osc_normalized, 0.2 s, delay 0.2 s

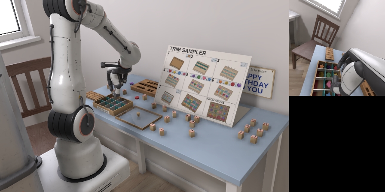R 458 290 67, -11 15 -98, 42 90 9, 16, tips 24 40 155, 24 93 156, 9 62 104, -14 57 93, -30 55 83. Base. Camera -289 -693 623, 63 64 -43, 68 -73 -8

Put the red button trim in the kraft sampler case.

[0.256, -0.090, -0.103, -0.018, -0.002, -0.074, 0.77, 0.000, 0.000, 0.000, 0.000, 0.000, 0.000, 0.000, 0.000, 0.000, 0.000, 0.000, 0.000, 0.000, 0.000, 0.000, 0.000, 0.000, 0.000]
